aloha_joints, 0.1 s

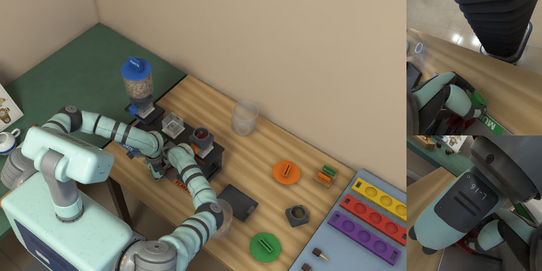R joints 62 12 -64 63 76 -50 6, 502 111 41, -4 6 -100, 43 90 4, 10, tips 12 26 103, 17 48 105, 3 49 105. L joints 65 40 -79 92 94 -80 -22, 445 129 31, 20 47 -86, 29 81 51, 16, tips 13 -19 104, 13 -59 105, 5 -37 60. Torso joints 240. Base. Camera -165 -556 1478, 48 35 -80, 58 -81 -1
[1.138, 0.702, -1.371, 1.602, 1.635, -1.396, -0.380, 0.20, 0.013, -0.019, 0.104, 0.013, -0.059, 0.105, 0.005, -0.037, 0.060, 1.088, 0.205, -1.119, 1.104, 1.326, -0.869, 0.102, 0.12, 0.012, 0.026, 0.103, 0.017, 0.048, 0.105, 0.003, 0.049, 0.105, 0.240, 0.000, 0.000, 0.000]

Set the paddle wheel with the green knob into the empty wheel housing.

[1.146, 0.691, -1.365, 1.575, 1.649, -1.399, -0.396, 0.01, 0.017, -0.057, 0.087, 0.019, -0.023, 0.086, 0.005, -0.037, 0.057, 1.076, 0.197, -1.122, 1.082, 1.322, -0.849, 0.078, 0.00, 0.015, 0.044, 0.098, 0.017, 0.035, 0.099, 0.004, 0.042, 0.102, 0.240, 0.000, 0.000, 0.000]
